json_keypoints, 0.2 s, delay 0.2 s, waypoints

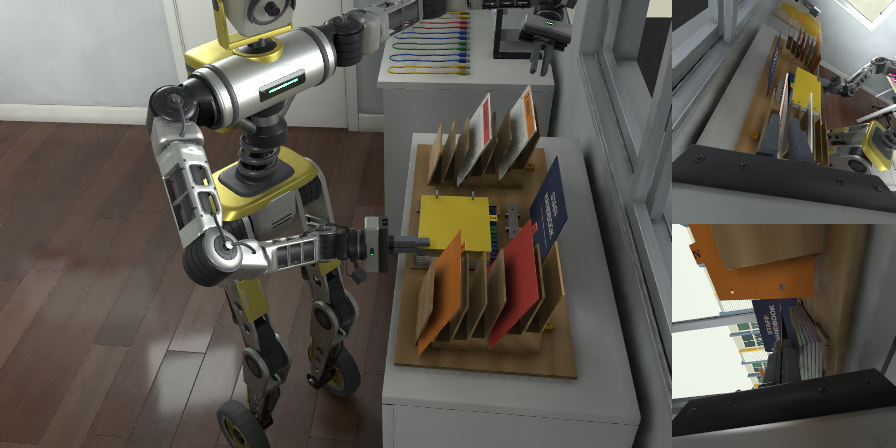R 425 84 936, 70 71 -1, 6 -7 -100, 0. L 345 555 1128, 41 -73 -55, -75 -61 25, 14. Base. Camera 1175 -778 1894, -60 51 -62, 67 74 -5
{"right": {"points": [340.7, -1.8, 937.1, 424.3, 84.4, 946.1, 425.5, 83.0, 926.0]}, "left": {"points": [295.0, 642.6, 1193.9, 332.0, 544.9, 1132.6, 357.2, 565.6, 1124.1]}, "base": [0.0, 0.0, 0.000]}

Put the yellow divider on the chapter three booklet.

{"right": {"points": [341.1, -1.6, 937.9, 424.6, 84.7, 946.6, 425.9, 83.2, 926.7]}, "left": {"points": [298.5, 645.9, 1177.1, 332.3, 545.1, 1118.8, 357.0, 565.4, 1107.9]}}
